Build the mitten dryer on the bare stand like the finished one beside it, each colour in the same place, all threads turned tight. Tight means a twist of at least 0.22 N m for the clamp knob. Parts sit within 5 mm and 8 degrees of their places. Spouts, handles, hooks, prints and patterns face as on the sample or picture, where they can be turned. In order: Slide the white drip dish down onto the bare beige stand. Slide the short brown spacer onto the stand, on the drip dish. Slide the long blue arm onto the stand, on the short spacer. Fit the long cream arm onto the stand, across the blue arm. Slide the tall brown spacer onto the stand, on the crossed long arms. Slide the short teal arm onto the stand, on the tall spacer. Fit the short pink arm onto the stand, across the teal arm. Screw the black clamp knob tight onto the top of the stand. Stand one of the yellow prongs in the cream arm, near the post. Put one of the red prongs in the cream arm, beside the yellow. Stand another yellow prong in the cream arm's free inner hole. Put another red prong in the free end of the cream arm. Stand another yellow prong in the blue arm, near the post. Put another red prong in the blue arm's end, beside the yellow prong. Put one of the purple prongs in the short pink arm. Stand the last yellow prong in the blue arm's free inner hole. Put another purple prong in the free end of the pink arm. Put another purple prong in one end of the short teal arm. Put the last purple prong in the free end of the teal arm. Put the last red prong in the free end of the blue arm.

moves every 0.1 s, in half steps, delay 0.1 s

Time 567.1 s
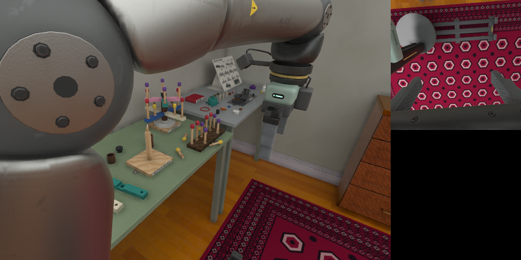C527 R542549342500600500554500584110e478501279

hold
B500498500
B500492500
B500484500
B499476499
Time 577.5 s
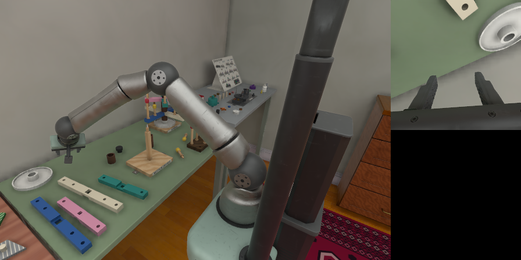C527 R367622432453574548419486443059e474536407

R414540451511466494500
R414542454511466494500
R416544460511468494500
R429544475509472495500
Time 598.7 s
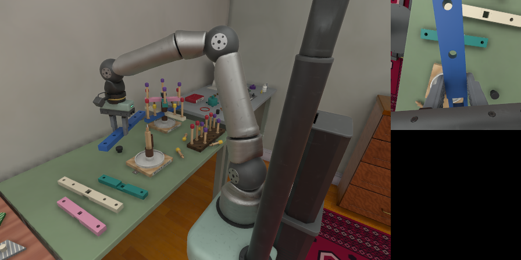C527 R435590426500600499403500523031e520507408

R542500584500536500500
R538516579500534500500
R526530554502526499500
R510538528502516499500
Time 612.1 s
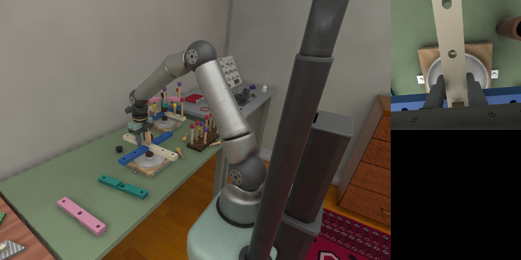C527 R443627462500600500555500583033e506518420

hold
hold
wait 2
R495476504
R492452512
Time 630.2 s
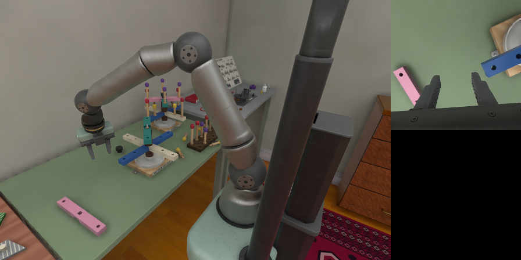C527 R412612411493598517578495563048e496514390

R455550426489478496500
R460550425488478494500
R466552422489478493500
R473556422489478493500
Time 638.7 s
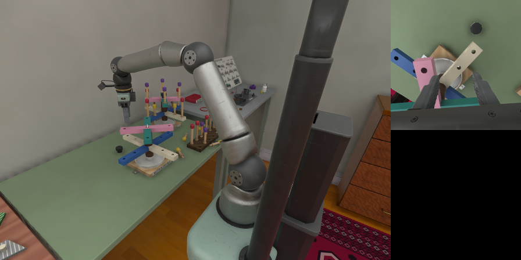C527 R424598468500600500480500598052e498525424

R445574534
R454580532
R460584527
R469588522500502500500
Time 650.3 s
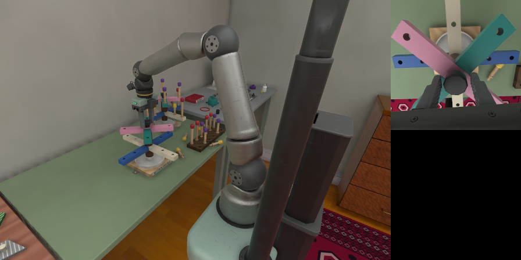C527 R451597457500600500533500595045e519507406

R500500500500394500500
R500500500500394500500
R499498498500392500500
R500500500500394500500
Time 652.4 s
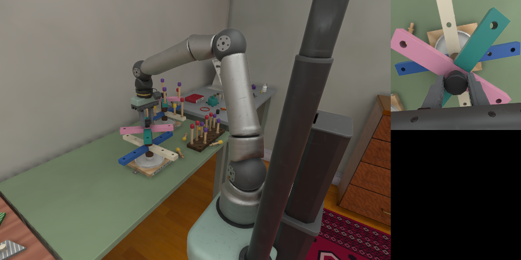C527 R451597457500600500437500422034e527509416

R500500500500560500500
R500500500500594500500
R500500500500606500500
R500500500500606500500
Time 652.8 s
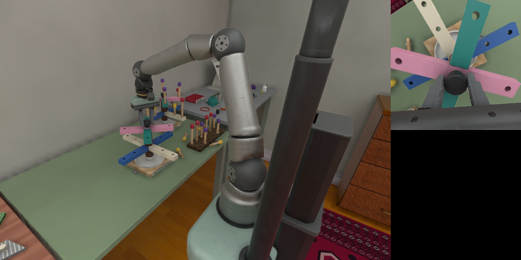C527 R451597457500600500407500464034e524509413

R500500500500606500500
R500500500500606500500
R500500500500606500500
R500500500500608500500
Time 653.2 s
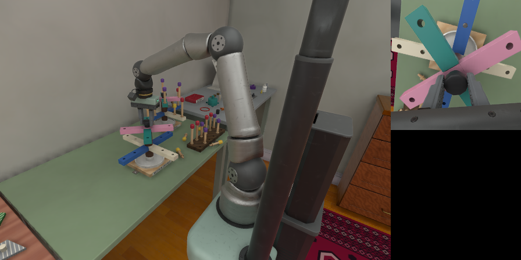C527 R451597457500600500410500543034e522508410

R500500500500608500500
R500500500500596500500
R500500500500566500500
R500500500502544499500
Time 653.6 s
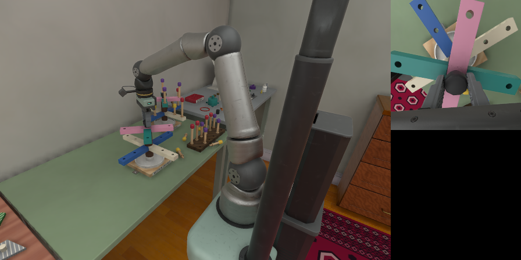C527 R451597457500600500464500593034e520508408

R500500500502536499500
R500500500500534500500e503500503
R500500500501536502500
R500500500501536502500
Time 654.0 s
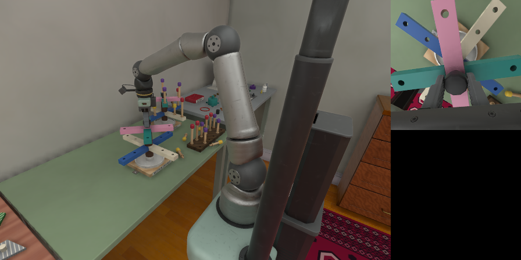C527 R451597457500600500492500600034e520507408

R500500500500534500500
R500500500502534499500
R500500500502536499500
R500500500500536500500
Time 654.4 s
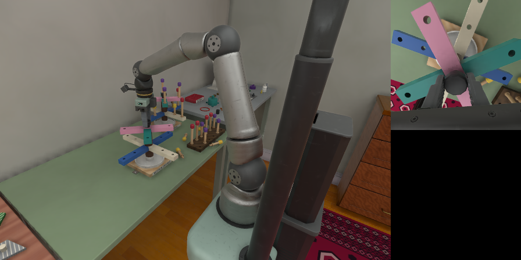C527 R451597457500600500519500598034e520507407

R500500500500534500500
R500500500502546499500
R500500500502574499500
R500502500502586499500
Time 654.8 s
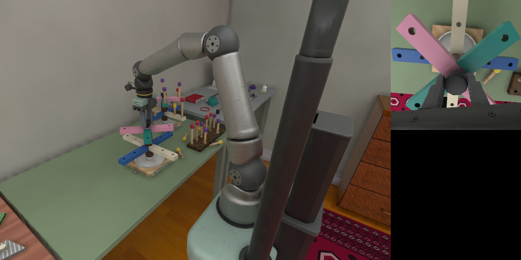C527 R451597457500600500552500585034e519507406

R500502500502566499500
R500500500502544499500
R500500500502536499500
R500502500502536499500
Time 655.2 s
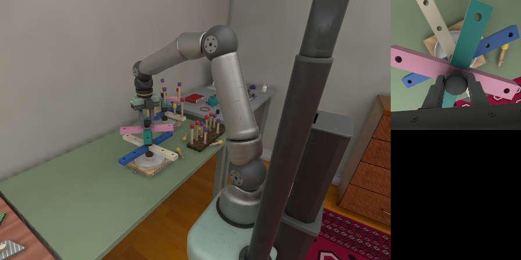C527 R451597457500600500585500552034e518507405

R500502500502536499500
R500502500502546499500
R500502500502574499500
R500502500502596499500
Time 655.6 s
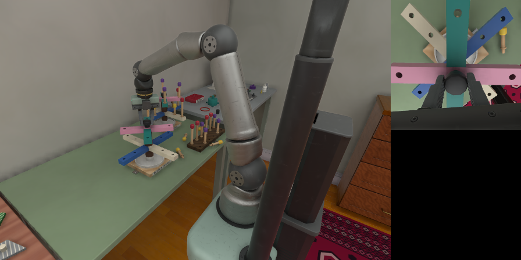C527 R451597457500600500598500519034e517507403

R500502500502606499500
R500502500500596500500
R500502500500566500500
R500502500500544500500
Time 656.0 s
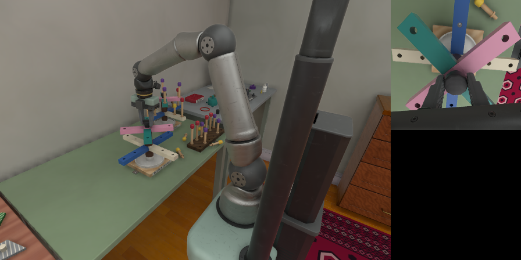C527 R451597457500600501586500449034e515507402

R500502500500536500500
R500502500500536500500
R500502500500536500500
R500502500500546500500
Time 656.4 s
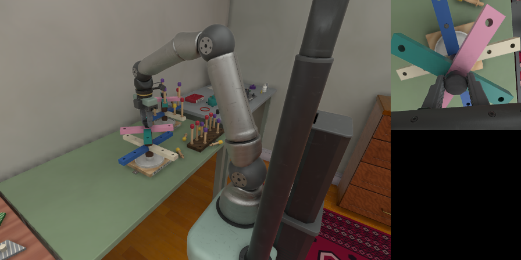C527 R451597457500600500567500426034e515507401

R500502500500574500500
R500502500500586500500
R500502500500566500500
R500502500500544500500
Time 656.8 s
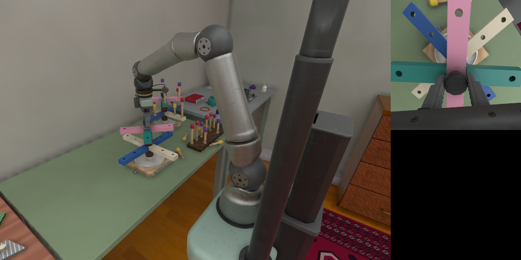C527 R451597457500600500521500402034e513507400

R500502500500536500500
R500502500500536500500
R500502500500536500500
R500502500500534500500
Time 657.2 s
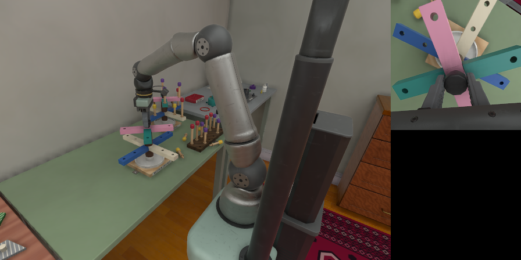C527 R451597457500600500491500400034e513507399

R500502500500534500500
R500502500500536500500
R500502500500536500500
R500502500500534500500
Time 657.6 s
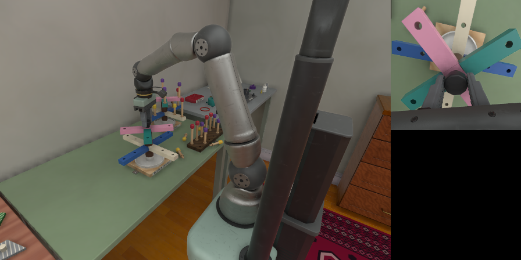C527 R451597457500600500465500406034e512507398

R500502500500534500500e503500503
R500502500500530500500
hold
R500502500500504500500
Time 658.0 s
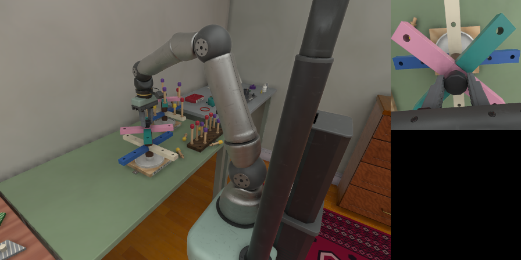C527 R451597457500600500444500417034e512507398

hold
hold
R500502500500498500511
hold
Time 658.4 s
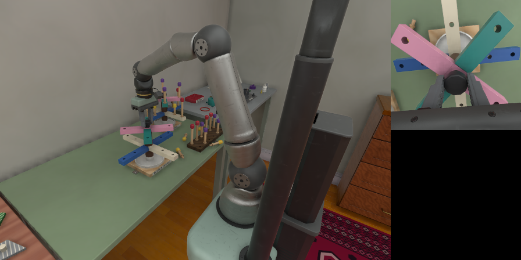C527 R451597457500600500443500418034e512507398

hold
hold
R500498500500482500500
R500498500500440500500
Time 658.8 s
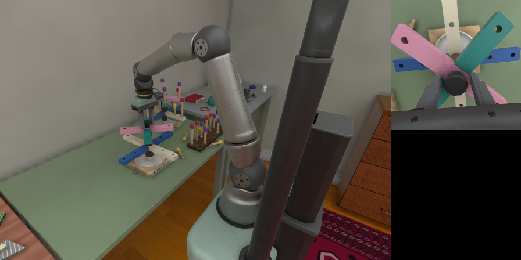C527 R451597457500600500445500416045e512507398

R501500502500408500500
R500500500500396500500
R500500500500392500500
R500500500500394500500
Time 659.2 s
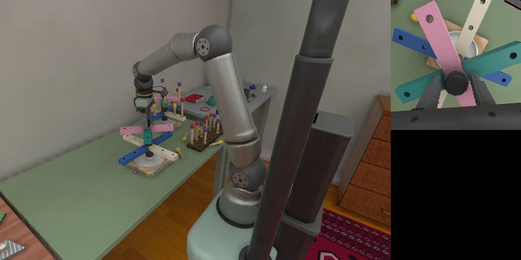C527 R451597457501600500512500401045e514507400

R500500500498394501500
R500500500499392498500
R500500500500394500500
R500502500500394500500
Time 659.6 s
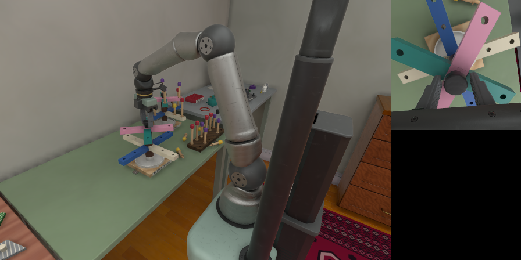C527 R451597457501600500581500442045e516507402

R501500502500394500500
R498500501499394498500
R500500500499392498500
R500500500498394501500
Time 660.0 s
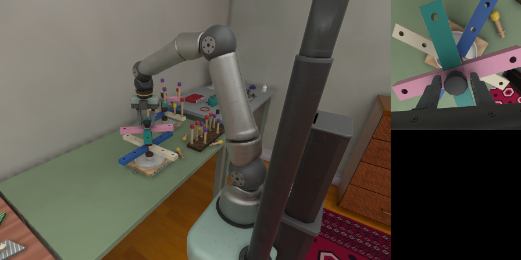C527 R451597457501600500598499520045e517507404

R500500500498394501500
R500500500500392500500
R499500498500392500500
R500500500500394500500
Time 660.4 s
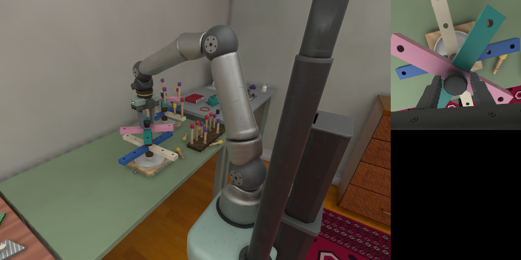C527 R451597457500600500551500586045e519507406

R500500500500394500500e513502516
R500500500500394500500
R501500502500394500500
R499500498500392500500
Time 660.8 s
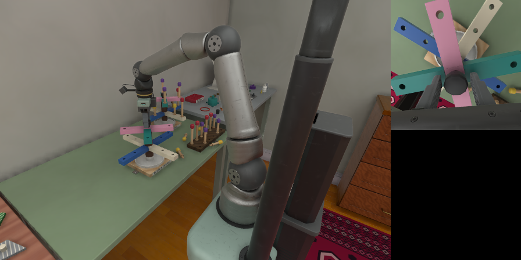C527 R451597457500600500472500596045e521508409

R500500500500394500500
R500500500500394500500
R500500500500394500500
R500500500500394500500
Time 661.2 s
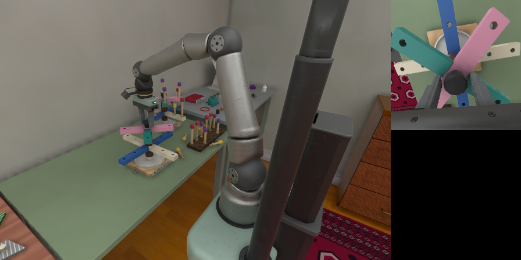C527 R451597457500600500410500544045e523508411

R500500500500394500500
R500500500500392500500
R500500500500392500500
R500500500500394500500
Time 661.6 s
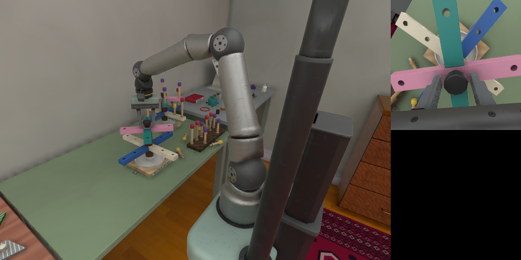C527 R451597457500600500407500464045e525509415

R500500500500412500500
R500500500500454500500
R500500500499486498500
hold
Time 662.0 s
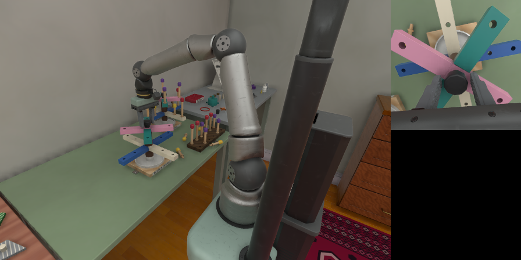C527 R451597457500600500437500423045e526510417

hold
R500500500500502500460
R500500500500500500460
R500500500501500502465
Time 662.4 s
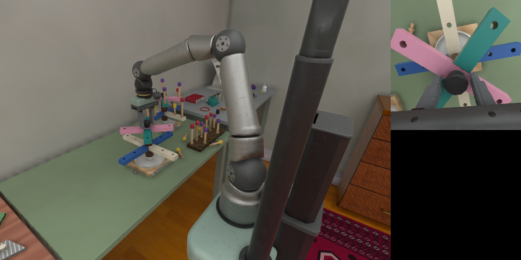C527 R451597457501600500437500422034e526510417

hold
R500500500500518500500
R500500500500560500500
R500502500500594500500
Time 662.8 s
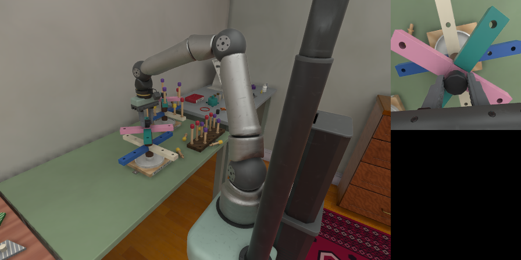C527 R451597457500600500433500426034e526509416

R500502500500604500500
R500502500500606500500
R500502500500606500500
R500502500500606500500
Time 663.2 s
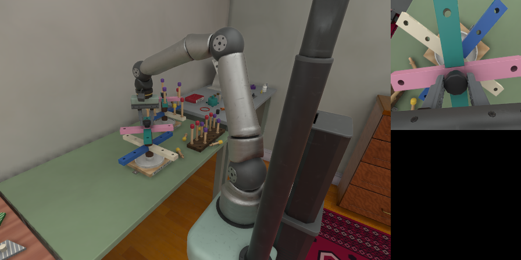C527 R451597457500600500400500504034e523508412

R500502500502608499500
R500502500502608499500
R500502500500606500500e495498494
R500502500500606500500
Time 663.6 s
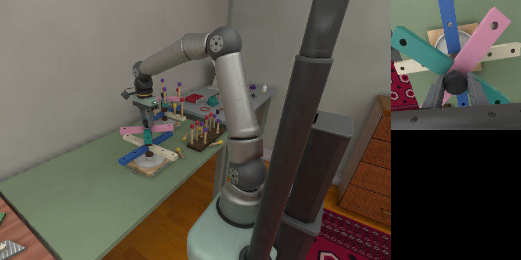C527 R451597457501600500428500569034e521508410

R500502500502608499500
R500502500502608499500
R500502500502606499500
R500502500503606500500
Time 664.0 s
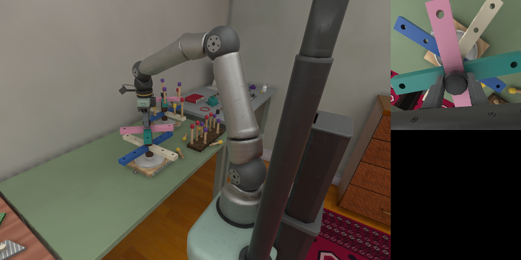C527 R451597457501600500512500599034e519508407

R500502500503608500500
R500502500502608499500
R500502500502606499500
R500502500502606499500
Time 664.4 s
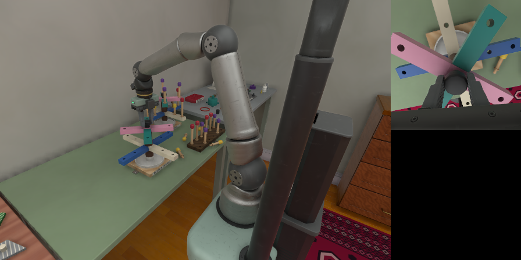C527 R451597457500600499575500566034e518507405

R500502500502606499500
R500502500502606499500
R500502500500606497500
R500502500500608497500
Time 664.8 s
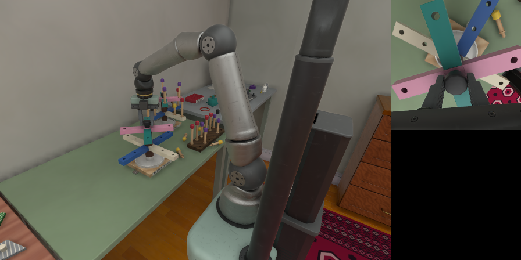C527 R451597457500600500598500480034e516507402

R500502500500608497500
R500502500500606497500
R500502500500606497500
R500502500499606498500e495502497
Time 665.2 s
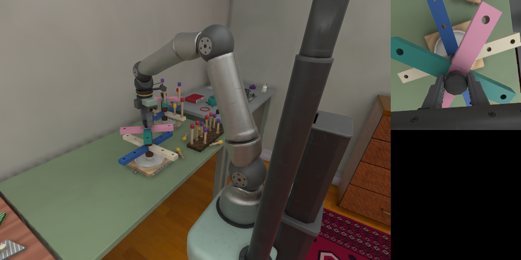C527 R451597457500600500552500414034e514507400

R500502500499608498500
R500502500500608500500
R500502500500606500500
R500502500500590500500
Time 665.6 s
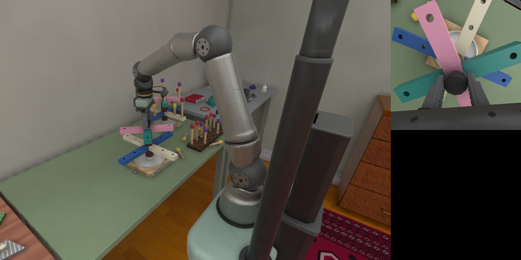C527 R451597457500600500472500404034e512507399

R500502500500548500500
hold
hold
R500502500500500500511
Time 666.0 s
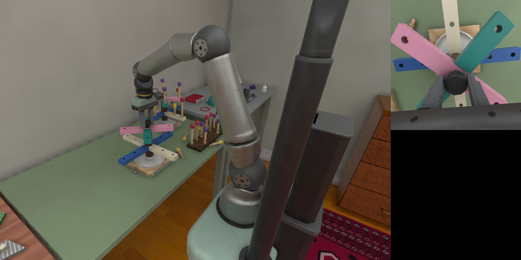C527 R451597457500600500444500417034e512507398

hold
hold
hold
R500500500500496500500
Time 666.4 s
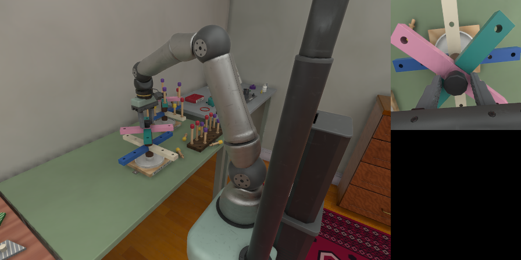C527 R451597457500600500443500418045e512508398

R500500500500462500500
R500500500500420500500
R500498500500398500500
R501500502500394500500
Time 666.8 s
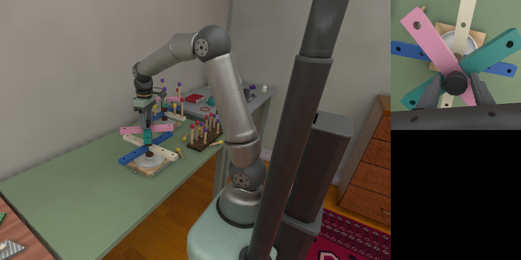C527 R451597457500600500491500400045e513507399

R500500500500394500500
R500500500499392498500
R500500500497392500500
R500500500498394501500
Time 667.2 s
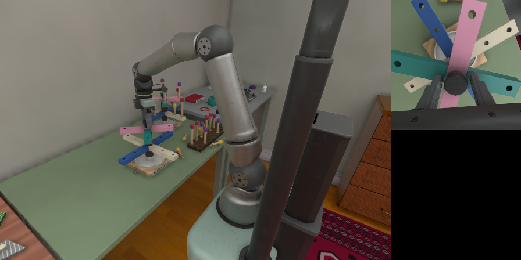C527 R451597457501600500568499427045e514507401

R500500500500394500500
R500500500500394500500
R500502500498394501500
R500500500500394500500
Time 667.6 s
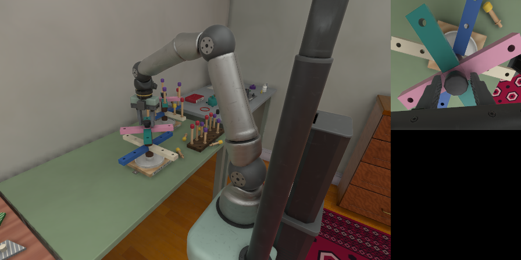C527 R451597457500600500600500500045e516507403

R500500500500394500500
R500500500499394498500e511500517
R500500500500392500500
R500500500498392501500
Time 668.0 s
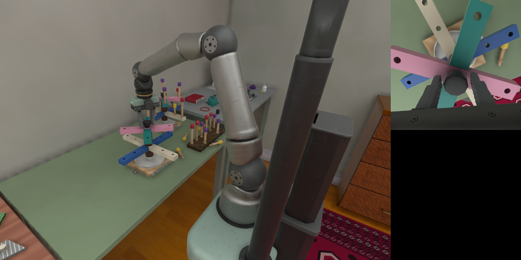C527 R451597457500600500568500573045e518507406

R500500500500394500500
R500500500500394500500
R500500500500394500500
R500500500500394500500
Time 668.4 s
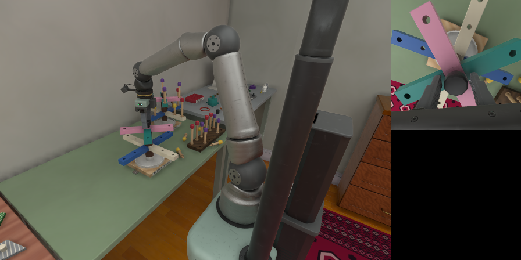C527 R451597457500600500492500600045e520507408

R500500500500394500500
R500500500500394500500
R500500500500392500500
R500500500499392498500
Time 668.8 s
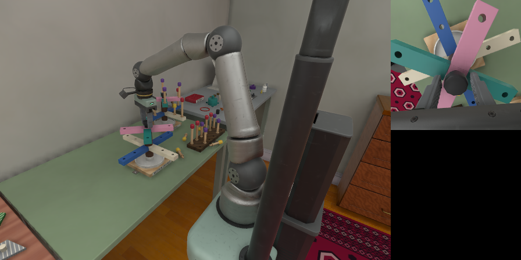C527 R451597457500600500421500562045e522508410

R500500500499394498500
R500500500498394501500
R500500500498394501500
R500500500500394500500
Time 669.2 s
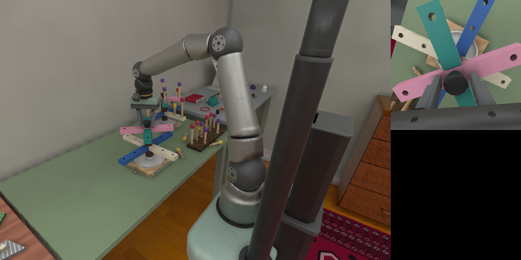C527 R451597457501600500401501484045e524509414

R500500500500394500500e516506520
R501500502500396500500
R501500502498430501500
R499500498498474501500
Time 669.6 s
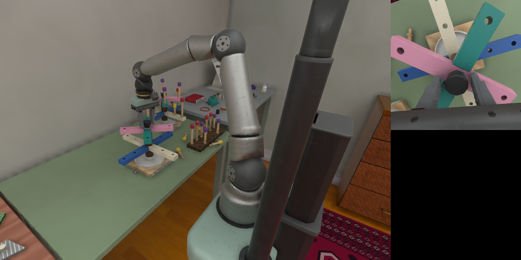C527 R451597457500600500435500424045e527510418

R500500500500496500500
hold
R500500500500500500460
R500500500500500500460
R500500500500500500465
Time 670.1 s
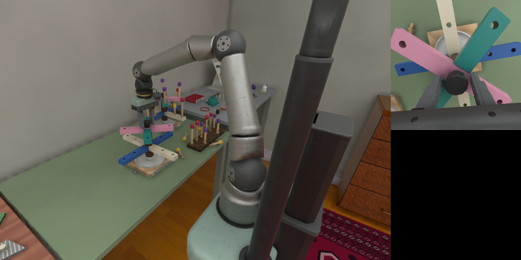C527 R451597457500600500437500422034e527510418

hold
R500500500500504500500
R500500500500538500500
R500502500500580500500
R500502500502602499500
